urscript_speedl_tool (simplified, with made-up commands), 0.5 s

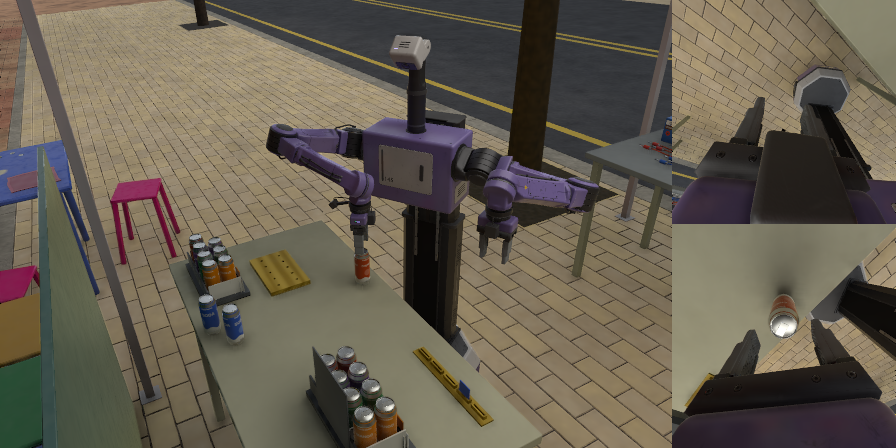R 30 905 1462, 1 100 0, 21 0 98, 72. L 389 830 1247, 0 100 0, -80 0 61, 53. Base. Camera 1057, -3 49 87, 100 6 0

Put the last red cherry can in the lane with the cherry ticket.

right: speedl(in_tool([0.001, -0.001, 0.073, 0.00, 0.00, 0.00]), a=5)
right: rq_move(59)
left: speedl(in_tool([0.000, 0.000, 0.000, 0.00, 0.00, 0.00]), a=5)
left: rq_move(112)
set_base([0.000, 0.000, 0.000])
